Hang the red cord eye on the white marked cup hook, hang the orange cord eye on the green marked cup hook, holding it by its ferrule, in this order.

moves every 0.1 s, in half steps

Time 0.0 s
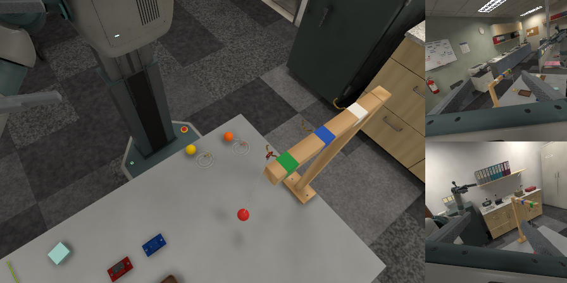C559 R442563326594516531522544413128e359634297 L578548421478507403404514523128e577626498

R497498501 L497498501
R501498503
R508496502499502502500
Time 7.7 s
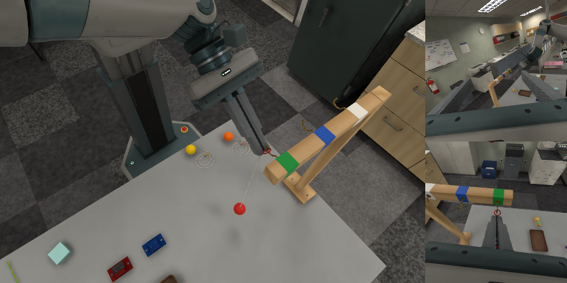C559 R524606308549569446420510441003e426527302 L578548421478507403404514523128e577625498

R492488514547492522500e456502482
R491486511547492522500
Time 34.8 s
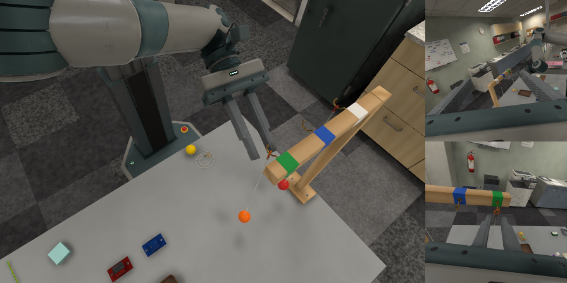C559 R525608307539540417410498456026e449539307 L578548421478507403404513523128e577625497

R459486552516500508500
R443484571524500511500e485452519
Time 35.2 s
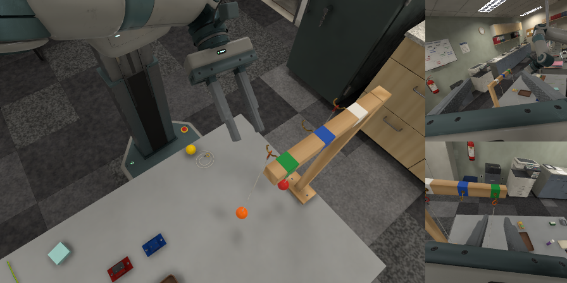C559 R517605318537552423410498456055e446533309 L578548421478507403404514523128e577625497

R428480595530502516540e479452521
R434482586528502515540e479466512
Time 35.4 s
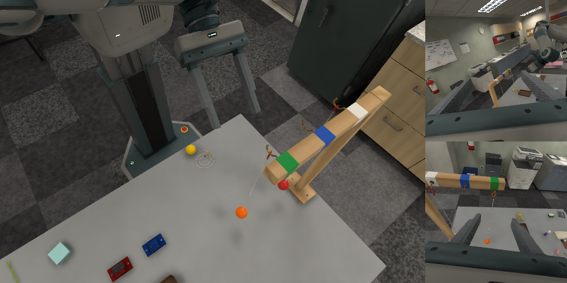C559 R512604325534560428410498456092e444528311 L578548421478507403404514523128e577625497

R447486568523500513540
R461490546516500508523
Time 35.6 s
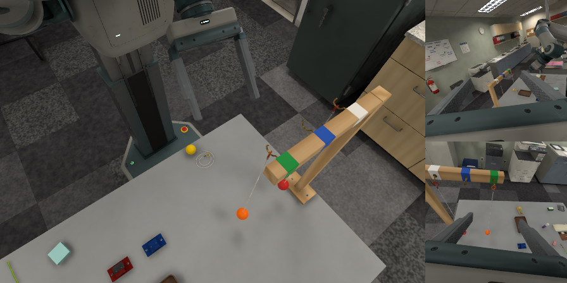C559 R508603331532565431410498456128e442525312 L578548421478507403404514523128e577625497

R477494527511500505500
hold
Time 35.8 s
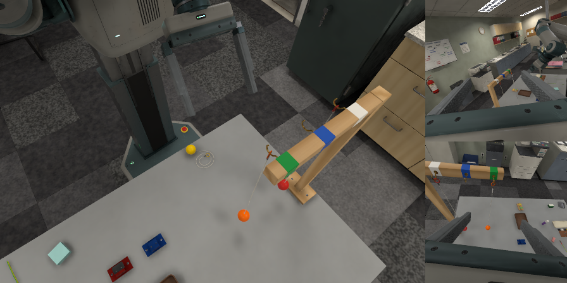C559 R506602333531568433410498456128e441525312 L578548421478507403404514523128e577625497

hold
hold
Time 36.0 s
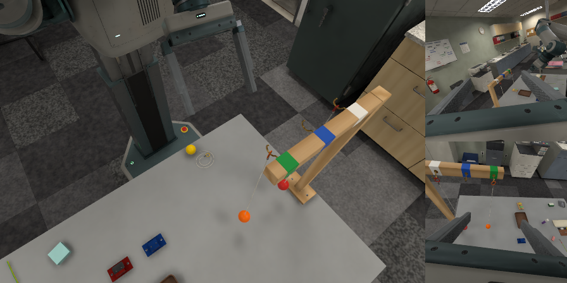C559 R506602333531568434410498456128e441525312 L578548421478507403404514523128e577625497

hold
hold
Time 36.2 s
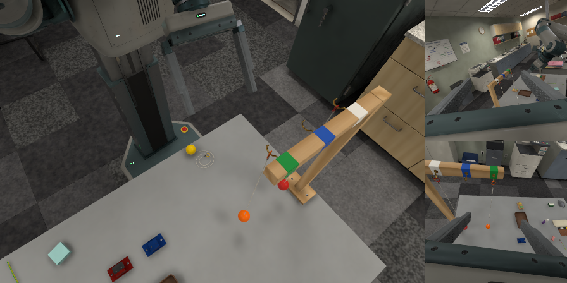C559 R506602333531568434410498456128e441525312 L578548421478507403404513523128e577625497

R496498500
hold
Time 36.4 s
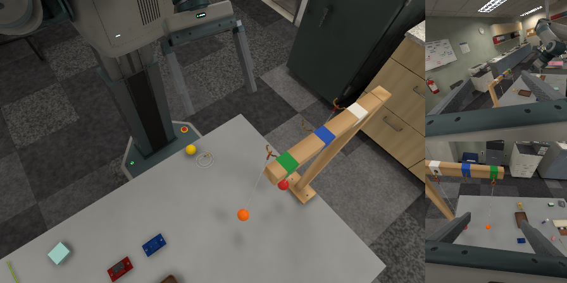C559 R506602333531568434410498456128e441525312 L578548421478507403404513523128e577625497

hold
hold
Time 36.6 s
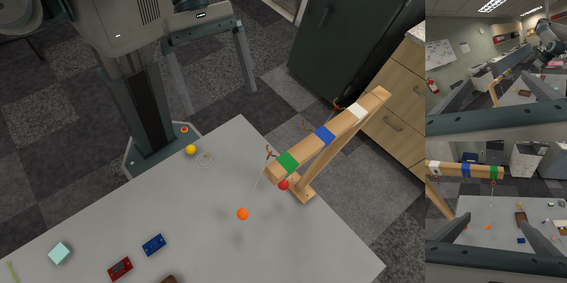C559 R506602333531568434410498456128e441525312 L578548421478507403404513523128e577625497

hold
hold
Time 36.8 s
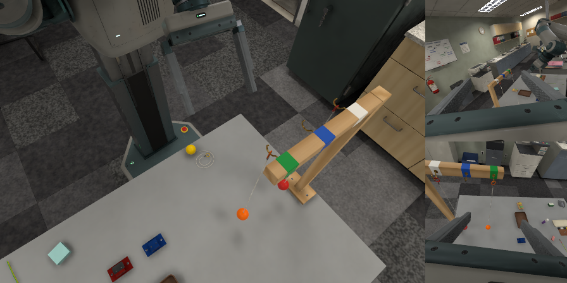C559 R506602333531568434410498456128e441525312 L578548421478507403404513523128e577625497

hold
hold
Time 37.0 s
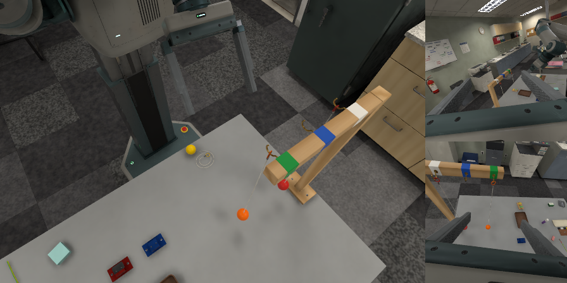C559 R506602333531568434410498456128e441525312 L578548421478507403404513523128e577625497

hold
hold
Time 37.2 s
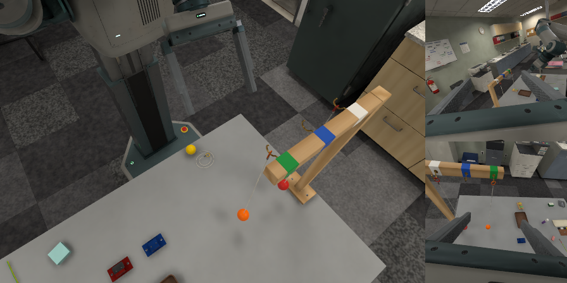C559 R506602333531568434410498456128e441525312 L578548421478507403404513523128e577625497

hold
hold
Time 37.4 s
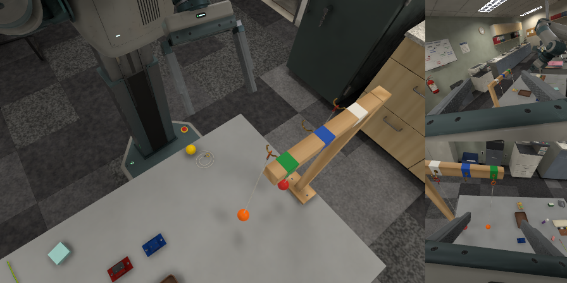C559 R506602333531568434410498456128e441525312 L578548421478507403404513523128e577625497

hold
hold
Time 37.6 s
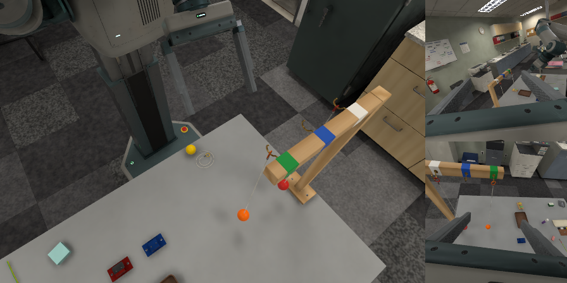C559 R506602333531568434410498456128e441525312 L578548421478507403404513523128e577625497

done
